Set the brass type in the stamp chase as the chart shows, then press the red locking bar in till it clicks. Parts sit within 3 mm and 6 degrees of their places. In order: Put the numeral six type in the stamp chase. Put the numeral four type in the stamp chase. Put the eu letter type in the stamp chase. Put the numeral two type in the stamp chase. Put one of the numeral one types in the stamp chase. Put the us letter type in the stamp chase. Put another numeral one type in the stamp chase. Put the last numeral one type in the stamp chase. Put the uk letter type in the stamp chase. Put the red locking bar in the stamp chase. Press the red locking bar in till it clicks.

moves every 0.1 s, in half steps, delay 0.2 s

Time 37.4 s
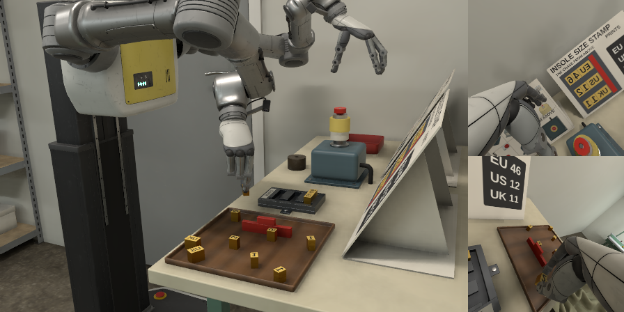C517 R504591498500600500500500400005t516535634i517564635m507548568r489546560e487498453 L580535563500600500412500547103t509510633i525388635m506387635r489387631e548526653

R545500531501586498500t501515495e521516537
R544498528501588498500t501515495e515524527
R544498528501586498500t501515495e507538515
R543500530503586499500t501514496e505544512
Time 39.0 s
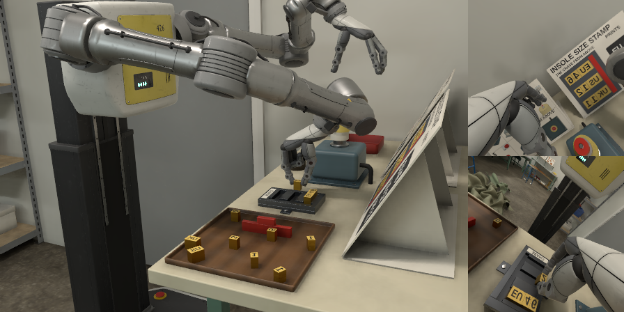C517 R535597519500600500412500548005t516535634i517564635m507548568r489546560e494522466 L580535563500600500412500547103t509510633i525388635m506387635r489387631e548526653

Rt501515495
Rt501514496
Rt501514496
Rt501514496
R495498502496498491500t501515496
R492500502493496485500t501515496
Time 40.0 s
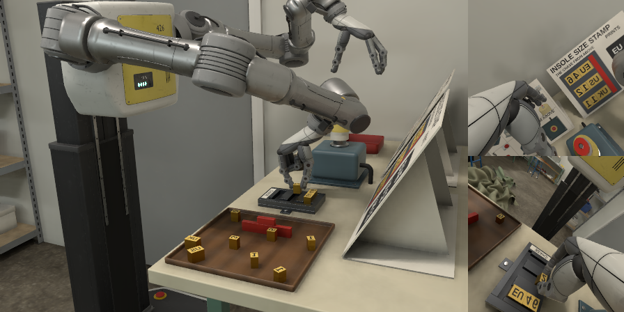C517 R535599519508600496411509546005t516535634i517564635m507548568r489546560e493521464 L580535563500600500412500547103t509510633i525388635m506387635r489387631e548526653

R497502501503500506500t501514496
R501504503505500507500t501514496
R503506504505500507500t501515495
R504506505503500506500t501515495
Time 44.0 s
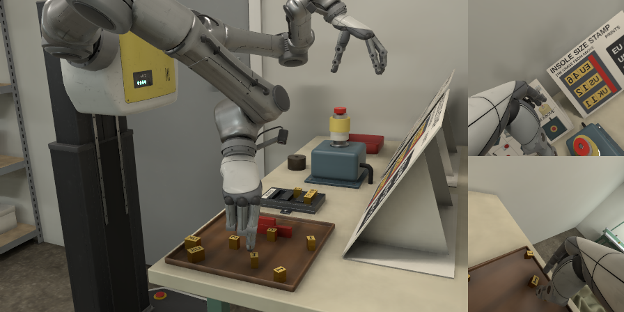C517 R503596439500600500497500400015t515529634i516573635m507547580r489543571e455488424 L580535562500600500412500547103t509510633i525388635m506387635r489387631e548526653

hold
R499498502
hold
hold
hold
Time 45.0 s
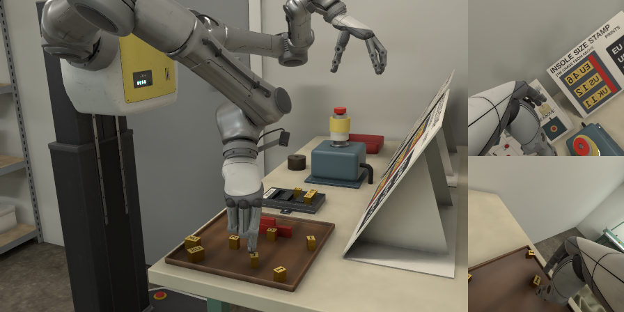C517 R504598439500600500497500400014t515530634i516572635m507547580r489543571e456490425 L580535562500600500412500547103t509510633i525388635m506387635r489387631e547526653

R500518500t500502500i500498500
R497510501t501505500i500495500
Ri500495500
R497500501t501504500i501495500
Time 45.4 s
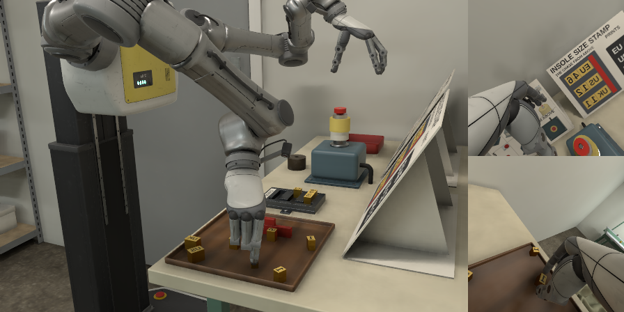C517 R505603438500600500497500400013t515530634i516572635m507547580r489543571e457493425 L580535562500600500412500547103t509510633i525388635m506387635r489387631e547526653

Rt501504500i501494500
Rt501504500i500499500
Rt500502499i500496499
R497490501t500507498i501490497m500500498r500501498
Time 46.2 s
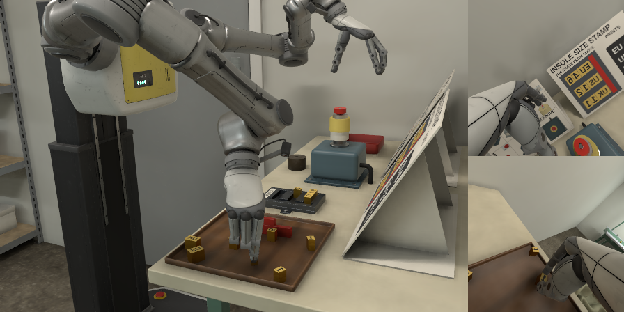C517 R505601439500600500497500400005t516535634i517565636m507547578r489544569e457492425 L580535562500600500412500547103t509510633i525388635m506387635r489387631e547526653

R509460530500488500500t501515495m500500497r500500497
R521474562500476500500t501515495m500500497r500501497e532482524
R532488592500464500500t501515496m500500497r500501497e556490540
R541494616500454500500t501514496m500500497r500501497
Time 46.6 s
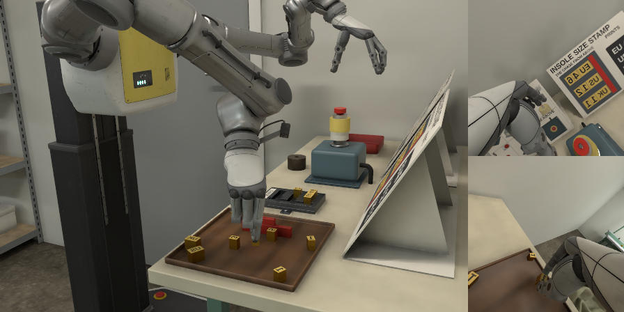C517 R506592442500600500502500400004t516536634i517565635m507547574r489544566e455486425 L580535562500600500412500547103t509510633i525388635m506387635r489387631e547526653

R545496630500448500500t501515495m500500497r500501497
R545500634500446500500t501515495m500500497
R545498634500444500500t501515495m500501497r500501499
R544498631500444500500t501514495r500501499
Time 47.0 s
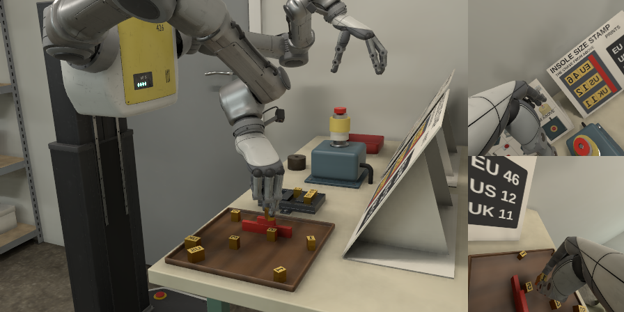C517 R515591466500600500534500406004t516536634i517565635m507548571r489545562e470485436 L580535562500600500412500547103t509510633i525388635m506387635r489387631e548526653

R544500631503446499500t501514495e559502571
R545504627503448499500t501515495e553504570
R541508616503452499500t501515496e546512566
R530514587501464498500t501515496
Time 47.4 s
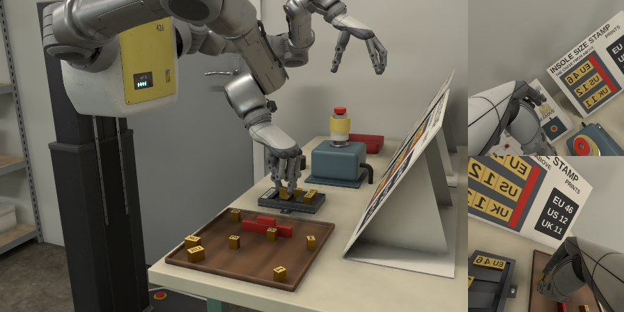C517 R525591495499600499570500428005t516536634i517565635m507549568r489546560e485485452 L580535562500600500412500547103t509510633i525388635m506387635r489387631e548526653

R519518553502476496500t501515496
R509522525504488497500t501515495
R501522507503496499500t501515495
R497518501t501515495
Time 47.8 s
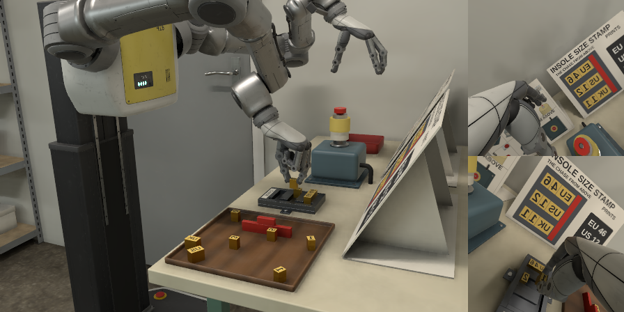C517 R533594515500600499587500451005t516536634i517565635m507549568r489546560e493488464 L580535563500600500412500547103t509510633i525388635m506387635r489387631e548526653

R498510499t501514495
Rt501514495
Rt501514495
Rt501515496
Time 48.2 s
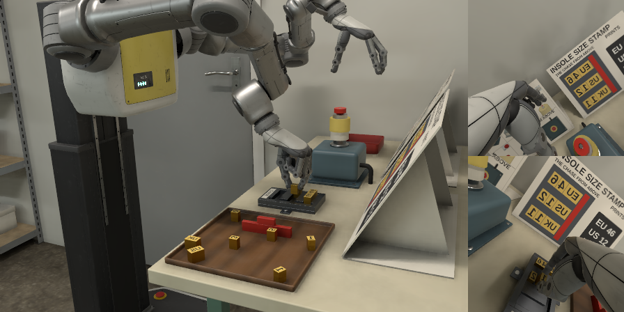C517 R533599516500600500588500453004t516536634i517565635m507549568r489546560e494492465 L580535562500600500412500547103t509510633i525388635m506387635r489387631e548526653

Rt501515496
Rt501515496
Rt501515495
R497498496t501515495
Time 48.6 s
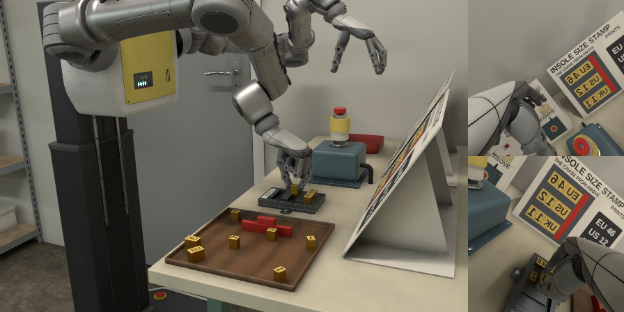C517 R533599516500600500588500452004t516536634i517565635m507549568r489546560e494492464 L580535563500600500412500547103t509510633i525388635m506387635r489387631e548526653

Rt501515495
Rt501514495i503485495
Rt500514495
Rt500514495
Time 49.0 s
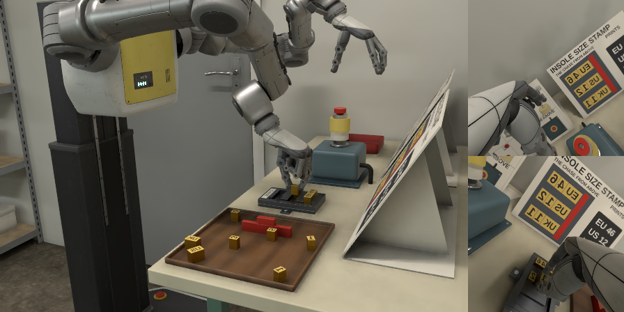C517 R533599516500600500588500452004t516536634i517565635m507549568r489546560e494492464 L580535562500600500412500547103t509510633i525388635m506387635r489387631e548526653

Rt501514496
R498500499503502504500t500514496
R500504496505506512500t500514496
R503504495506506515500t501515495
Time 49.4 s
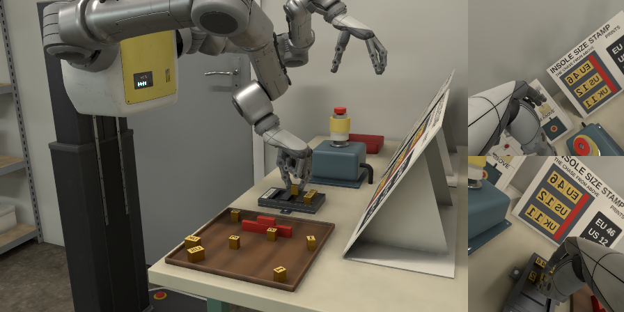C517 R533599516499600501588502452005t516536634i518565636m507549568r489546560e494492464 L580535563500600500412500547103t509510633i525388635m506387635r489387631e548526653

R501504498t501515495
R498504499t501515495
R498502499499500497500t501514496
R498502499498500495500t501514496
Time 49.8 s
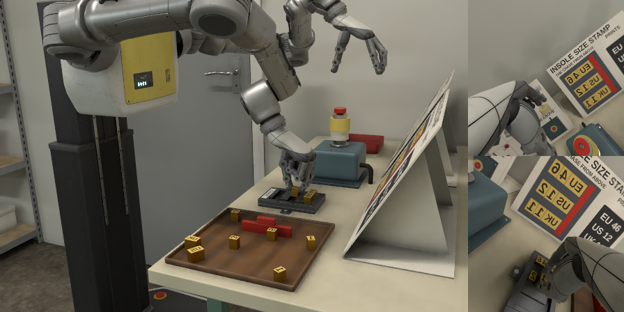C517 R534600515492600503586509450004t516536634i518565636m507549568r489546560e493493463 L580535562500600500412500547103t509510633i525388635m506387635r489387631e548526653

R496504503496500491500t501514496
R497506505497500489500t501515495i501486495
R498506508496500491500t501515495
R498504508t501515495
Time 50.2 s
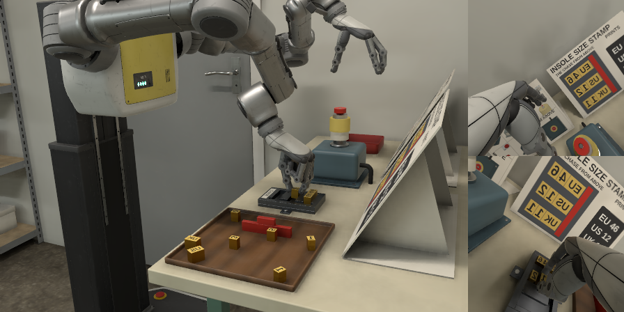C517 R534601516497600501586503450005t516536634i518565636m507549568r489546560e494494464 L580535563500600500412500547103t509510633i525388635m506387635r489387631e548526653

R498500504499500497500t501515495
Rt501515495
Rt501515495
Rt501515495
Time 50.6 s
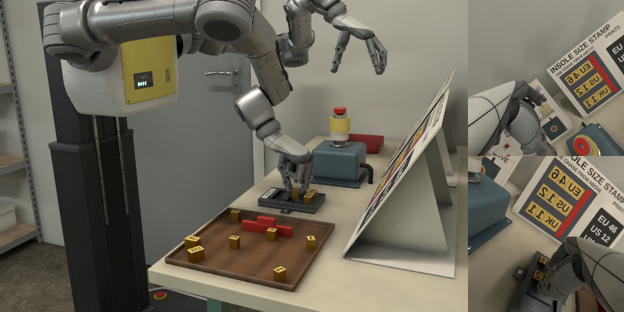C517 R534602517500600500586500449005t516536634i517565635m507548568r489546560e495495466 L580535563500600500412500547103t509510633i525388635m506387635r489387631e548526653

Rt501512496i502488496
Rt500505499i501495499
R497500501t500499500i500501500
hold
Ri500501500
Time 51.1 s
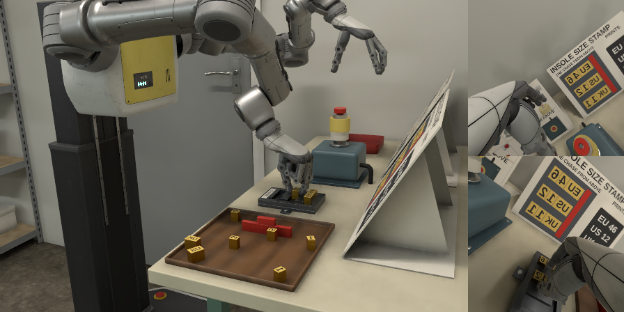C517 R534602517500600500586500450005t516536634i517565636m507548568r489546560e495495466 L580535562500600500412500547103t509510633i525388635m506387635r489387631e548526653

R498494499t500500499i500501500
R498484499t500498500i500502500
R496472498t499497500i499503500
R495466497t500499500i500501500m500500501r500499501
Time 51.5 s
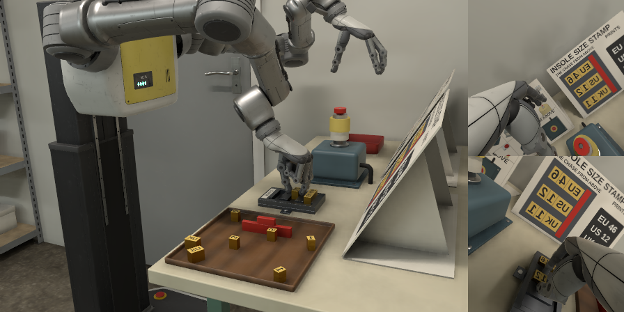C517 R534602517500600500586500450008t516534634i517567636m507548568r489546560e495495466 L580535562500600500412500547103t509510633i525388635m506387635r489387631e548526653

R485466485500504500500t499497500i499504500m500499505r500498505
R473468467500508500500i500503500m500499504r500499506
R452478442500512500500m500499508r500499506
R431488417500516500500m500500505r500499506
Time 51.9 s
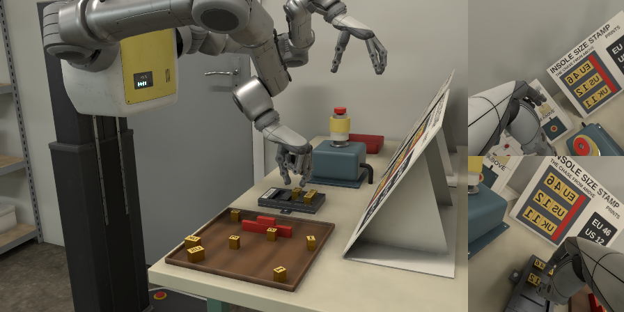C517 R533595515500600500586500448011t515532634i516570636m507548569r489545562e493490464 L580535563500600500412500547103t509510633i525388635m506387635r489387631e548526653

R417496402499520502500
R412498395499522502500m500500502r500500503
R411500392499522502500m500499503e433486427
R411500392499522502500m500500502r500500501
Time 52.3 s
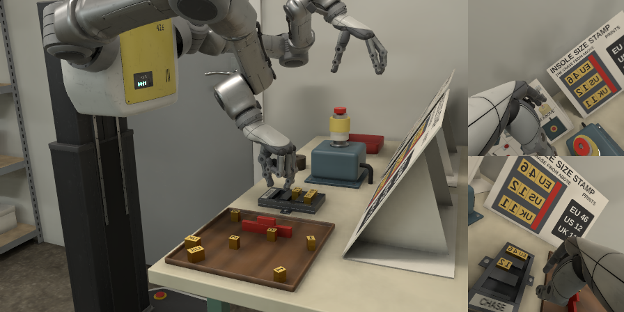C517 R520592499501600500579500439014t515530634i517572636m507547576r489544570e484486451 L580535562500600500412500547103t509510633i525388635m506387635r489387631e548526653

R411500392499522502500m499500502
R409500391500524500500
R409502391500524500500e393486433
R411504392497522501500e392486443
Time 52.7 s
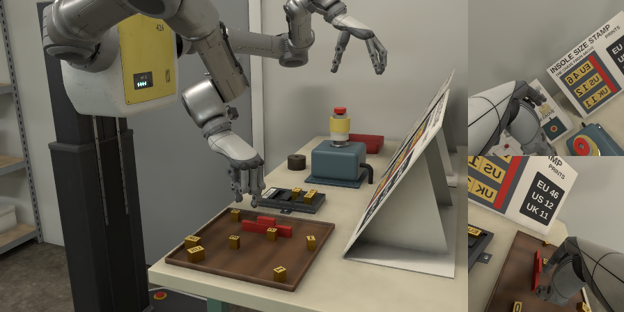C517 R500592475500600500568500427014t515530634i517572636m507547579r489544571e467483434 L580535563500600500412500547103t509510633i525388635m506387635r489387631e548526653

R423506408497520501500m500501501e401490455
R436508424499516502500
R457510449499510502500
R478510474497506501500
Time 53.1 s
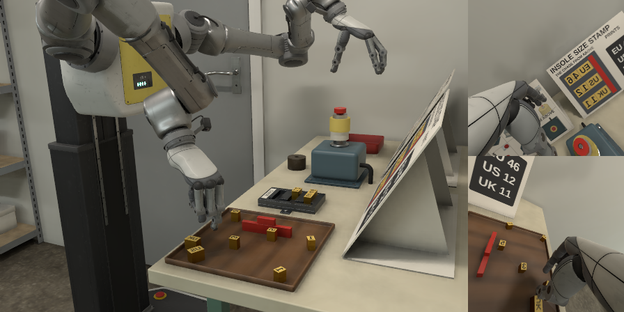C517 R482593453501600501555500416014t515530634i517572636m506547580r489544571e442480421 L580535562500600500412500547103t509510633i525388635m506387635r489387631e548526653

R491508491
hold
R499502502
hold
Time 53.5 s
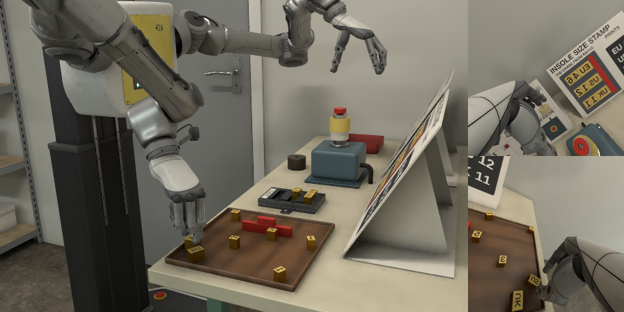C517 R476596445500600500551500414014t515530634i517572636m506547580r489544571e434481418 L580535562500600500412500547103t509510633i525388635m506387635r489387631e548526653

hold
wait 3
R499498502
hold
hold
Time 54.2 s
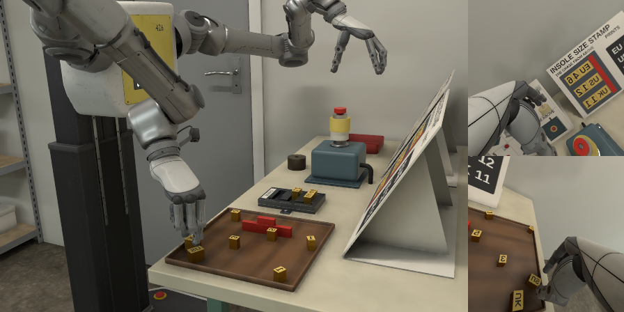C517 R476596445500600499550500414014t515530634i517572636m506547580r489544571e435481418 L580535562500600500412500547103t509510633i525388635m506387635r489387631e548526653

R501506503
R505514503
R506522501
R504526500
R502524501
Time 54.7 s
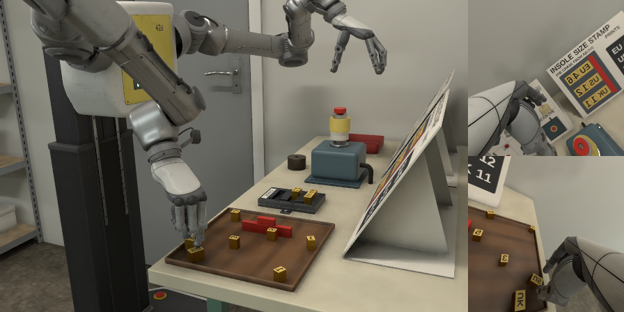C517 R477598446500600500551500414014t515530634i517572636m506547580r489544571e436483418 L580535562500600500412500547103t509510633i525388635m506387635r489387631e548526653

R497518501t500501500i500497499
R497510501t501504500i500494500
Ri500495500
R497500501t501504500i500495500
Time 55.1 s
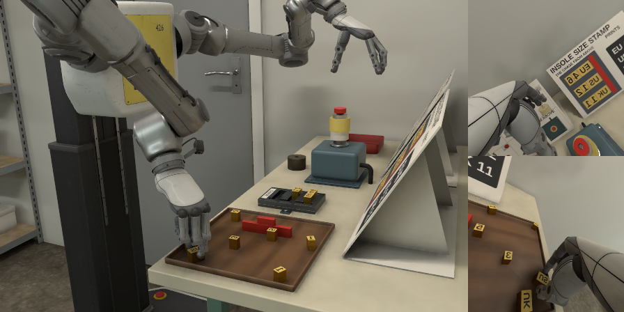C517 R477603446500600500550500414014t515530634i517572636m506547580r489544571e439487418 L580535562500600500412500547103t509510633i525388635m506387635r489387631e548526653

Rt500503500i500494500
Rt501503501i500499500
R497498501t500499500i500497499
R497490501t500505498i501492497m500500499r500500499
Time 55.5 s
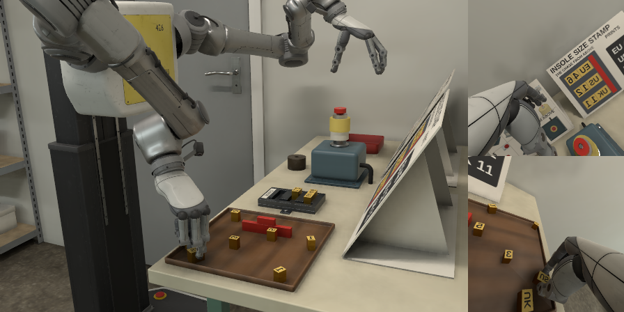C517 R477603446500600499550499414007t516534634i517566636m506547580r489544571e439488418 L580535562500600500412500547103t509510633i525388635m506387635r489387631e548526653

R499478502t501511496i502487496m500500496r500500497
R499466502t501516495i502486495e492468502
R499456502500502500500t501515496i502487496m500500497r500500497
R504454509500508500500t501515496m500500497r500500497
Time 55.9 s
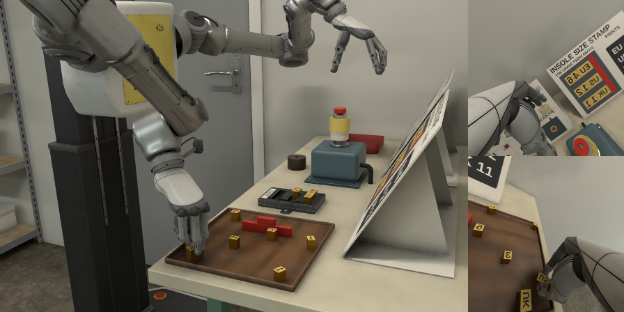C517 R477601446500600500551500414006t516534634i517564635m506548579r489544570e438486418 L580535562500600500412500547103t509510633i525388635m506387635r489387631e548526653

R515460519500520500500t501514496m500500497r500500497
R530476537500542500500t501514495m500500497r500501497
R547488555500564500500t501514495m500500497r500501497e610526540
R558496573502580501500t501514495m500500497r500501497e627542556
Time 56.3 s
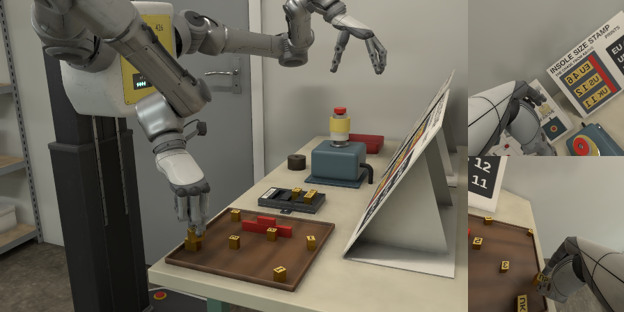C517 R479592448500600500544500410005t516535634i517564635m507548575r489544566e439480419 L580535562500600500412500547103t509510633i525388635m506387635r489387631e548526653

R566498584502590501500t501514496m500500497r500501497e620554561
R567500587500594500500t501513496m500500497e603560561
R565500586500594500500t501513496m500500497r500501498e587560561
R564500583502594501500t501514496m500500497r500501499e574558561
